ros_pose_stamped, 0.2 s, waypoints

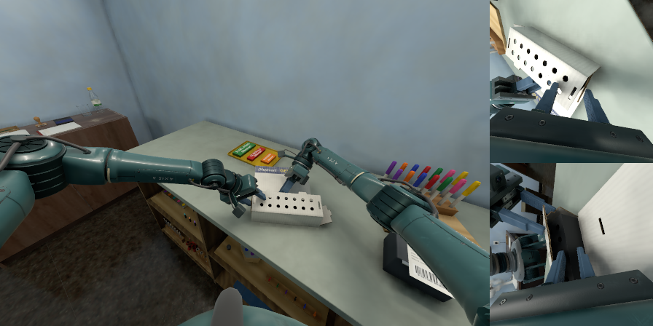R 514 -166 56, -46 61 -65, 75 -13 -65, 23. L 489 -71 72, 25 -58 -78, 14 82 -56, 49. Base. Head -4 36. Camera 115 -6 494, 81 -6 -58, -8 -100 0
right_pose: {position: {x: 0.5141, y: -0.1662, z: 0.0561}, orientation: {x: -0.753, y: -0.508, z: 0.022, w: 0.418}}
right_gripper: {position: 0.0234}
left_pose: {position: {x: 0.4893, y: -0.0709, z: 0.0724}, orientation: {x: 0.029, y: 0.942, z: -0.303, w: 0.144}}
left_gripper: {position: 0.0490}
base: {forward: 0.0000, left: 0.0000, turn_left: 0.000}
head: {pan: -0.078, tilt: 0.621}

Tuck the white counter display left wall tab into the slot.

right_pose: {position: {x: 0.5127, y: -0.1660, z: 0.0473}, orientation: {x: -0.756, y: -0.509, z: 0.025, w: 0.410}}
right_gripper: {position: 0.0222}
left_pose: {position: {x: 0.4889, y: -0.0732, z: 0.0699}, orientation: {x: 0.030, y: 0.943, z: -0.299, w: 0.143}}
left_gripper: {position: 0.0487}
base: {forward: 0.0000, left: 0.0003, turn_left: 0.000}
head: {pan: -0.078, tilt: 0.620}
